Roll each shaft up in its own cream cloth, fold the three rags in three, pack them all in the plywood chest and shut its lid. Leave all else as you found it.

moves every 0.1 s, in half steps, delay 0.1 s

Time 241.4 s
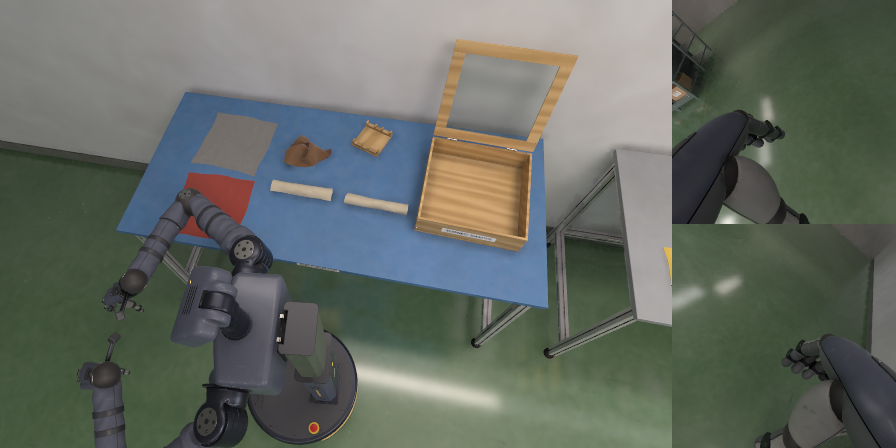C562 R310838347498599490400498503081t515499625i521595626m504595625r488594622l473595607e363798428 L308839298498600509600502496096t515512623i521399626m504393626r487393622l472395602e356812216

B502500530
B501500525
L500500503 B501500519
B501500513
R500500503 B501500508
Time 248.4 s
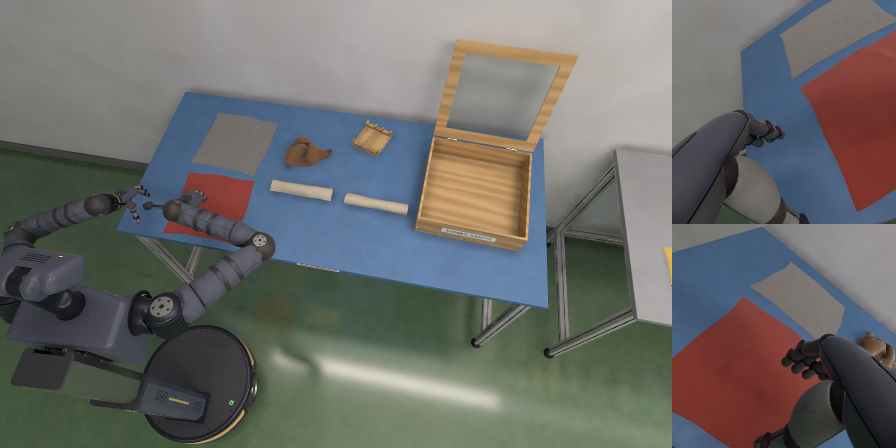C562 R355838445490599503512498599081t515499625i521595626m504595625r488594622l473595607e430798386 L305839451509600501487502401096t515512623i521399626m504393626r487393622l472395602e220812411

B501500484
R497500500 L497500500 B501500490
L497500500
hold
R500498500
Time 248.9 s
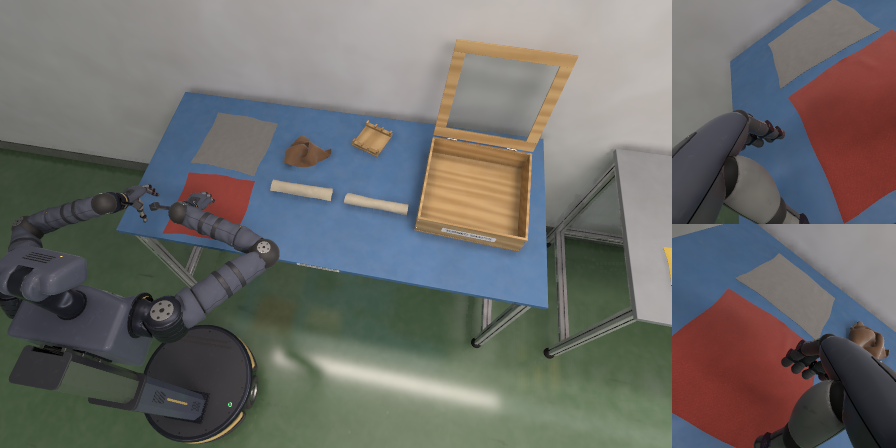C562 R359838444490599503516498599081t515499625i521595626m504595625r488594622l473595607e433798382 L310839451509600500484502401096t515512623i521399626m504393626r487393622l472395602e223812414

hold
hold
R500500500
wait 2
R515518507t500501500i500499500m500499500r500499500l500499501 L515516509t500491502i500505500m500509500r500509500l500506503
R532534515500502500500t500511501i500495501m500497500 L534532519500502500500i500509500m500512500r500512500l501509505
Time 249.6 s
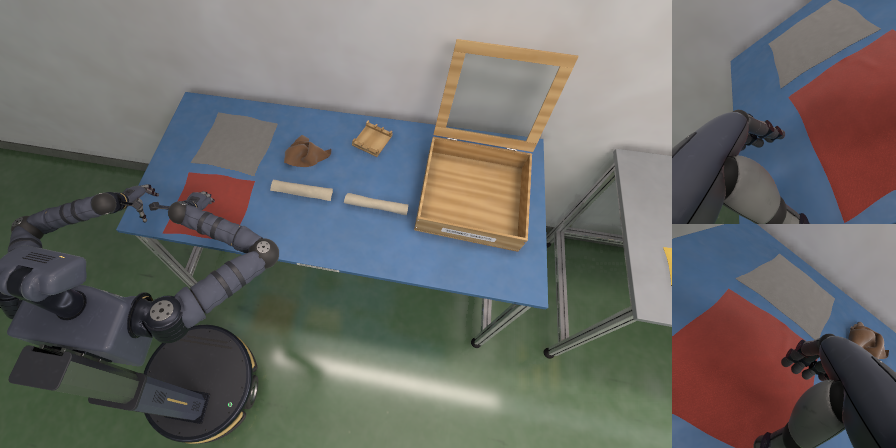C562 R359838444490599503515498599080t515499625i521595626m504595625r488594622l473596607e433798382 L310839452510600501484502401096t515512623i521399626m504394626r487393622l472396602e224812414

R541542519t500502500i500499500m500499500 L541540522t500492501m500511500r500512500
R538542519500502500500t500512501i500494501m500496500 L541538522500502500500t500496500i501503498m500504500r500505500l500505503
R538542517t500496499i500501499m500499500 L538536522501502498500t500497500m500503500r500503500l500502501
R535540517502502501500t500504500i500499500m500498500 L537538521t500496500l500502501
R535542517502504501500t500493499i500503499m500501500 L537538521501502498500t500494501i500503501
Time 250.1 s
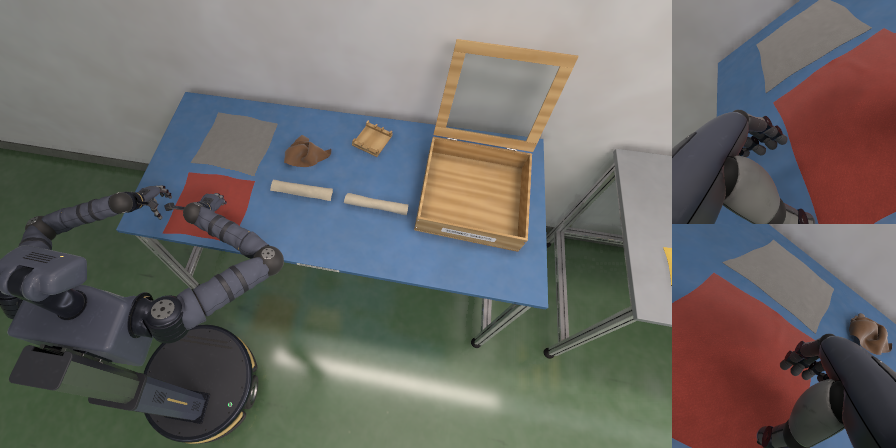C562 R369849449490599503517499599069t515506625i521590626m504591625r488593622l473593608e436803376 L320850458510600500482502402079t515501625i521408625m504406626r487406622l472406607e234818416

R535544517 L537540521t500498500i499500500
R530548513 L531546519t500495500i500503500m500502499
R523552510500502500500e501512493 L523550513t500488500i500506500m500504499
R511554506 L512554507498502499500t500501500i500498500m499500500
R503552502 L505552504e503516492
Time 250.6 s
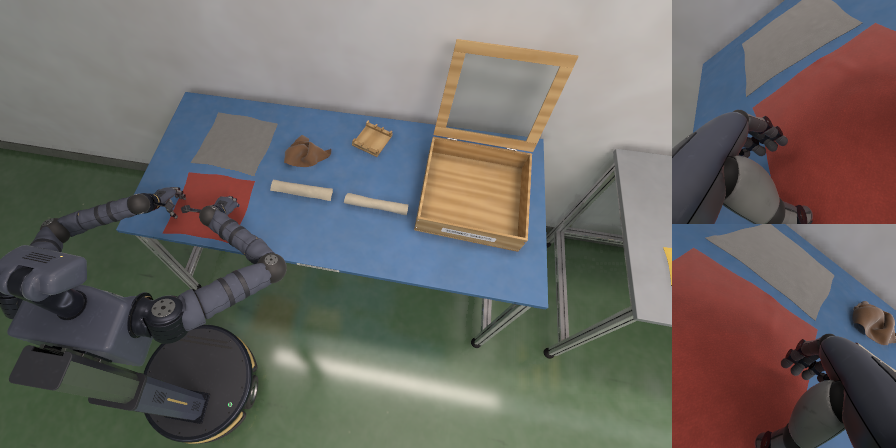C562 R377863453490599503519499598076t515501625i521593625m504592625r488593622l473593608e437807373 L328862463510599500481502402065t515491625i521413626m504410625r487407622l472406608e241823416

R501532498 L500534500501500498500t500508499
R498510499 Lm500499500
hold
hold
R500500500
